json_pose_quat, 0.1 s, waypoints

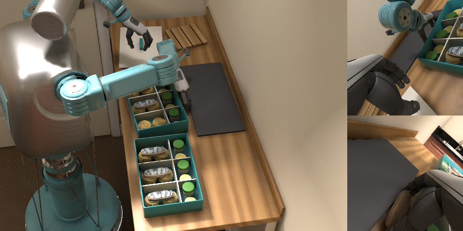R 523 -134 22, 10 -6 -99, -13 -99 5, 80, tips 15 0 125, 21 95 126, 4 96 125. L 447 136 133, 0 0 -100, -79 61 0, 39, tips 15 -20 124, 21 -74 125, 4 -74 126. Base. Camera -163 -1390 1386, 32 62 -71, 89 -45 0
{"right": {"position": [0.523, -0.134, 0.022], "rotation": [0.027, 0.996, -0.064, 0.050], "gripper": 0.080, "thumb": [0.015, 0.000, 0.125], "index": [0.021, 0.095, 0.126], "middle": [0.004, 0.096, 0.125]}, "left": {"position": [0.447, 0.136, 0.133], "rotation": [0.000, -0.441, 0.898, 0.001], "gripper": 0.039, "thumb": [0.015, -0.020, 0.124], "index": [0.021, -0.074, 0.125], "middle": [0.004, -0.074, 0.126]}, "base": [0.000, 0.000, 0.000]}

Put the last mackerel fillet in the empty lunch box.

{"right": {"position": [0.526, -0.136, 0.041], "gripper": 0.065, "thumb": [0.015, 0.008, 0.126], "index": [0.021, 0.090, 0.127], "middle": [0.004, 0.094, 0.125]}, "left": {"rotation": [0.001, -0.440, 0.898, 0.002], "gripper": 0.040, "thumb": [0.015, -0.019, 0.124]}}
